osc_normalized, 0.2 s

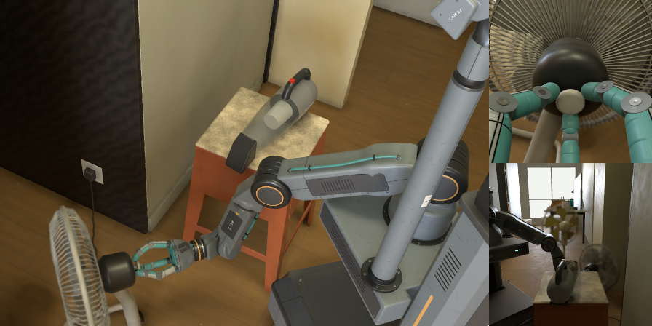R 306 624 359, -5 100 0, 99 5 -13, 27, tips 0 -21 147, 19 11 147, -19 11 147. Camera -624 774 1768, 63 -28 -72, -32 -94 9

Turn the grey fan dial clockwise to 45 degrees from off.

[0.000, 0.000, 0.000, 0.000, 0.000, 0.000, 0.87, 0.000, 0.057, -0.029, -0.075, -0.041, -0.041, 0.070, -0.041, -0.041]
